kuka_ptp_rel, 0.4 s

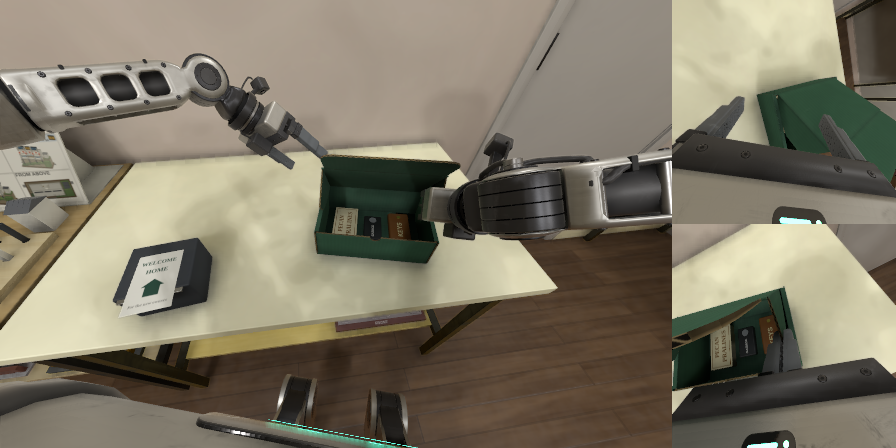R joints 109 43 -119 134 44 -73 104, 441 -139 133, 68 2 -73, 1 -100 -2, 2. L joints 97 51 -100 93 119 -50 13, 530 140 164, 24 -62 -75, -38 -77 52, 105. Torso joints 346. Base. Head 8 49. Camera 117 11 437, 65 9 -75, 14 -99 0

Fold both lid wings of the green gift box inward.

R: PTP_REL {A1 -0.14, A2 -0.05, A3 -0.07, A4 0.01, A5 -0.22, A6 -0.03, A7 0.13}
R: GRIP(0.0)
L: PTP_REL {A1 -13.21, A2 -15.22, A3 9.62, A4 -22.68, A5 17.00, A6 -11.68, A7 -22.40}
SET_torso({t1 1.0})
